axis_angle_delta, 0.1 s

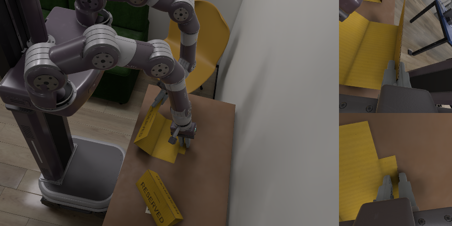R 499 -40 18, 24 -3 -97, 96 -12 24, 15. L 347 57 99, -40 -79 -46, -84 11 54, 5. Base. Camera 410 -709 1083, 0 60 -80, 98 17 13

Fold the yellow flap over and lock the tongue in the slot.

right position: -0.9 0.1 -0.1; rotation: -0.09 1.00 -0.01 0.8; gripper: 1.5
left position: 0.0 0.0 0.0; rotation: -0.92 -0.11 0.38 0.5; gripper: 0.0
base: 0.0 0.0 0.0
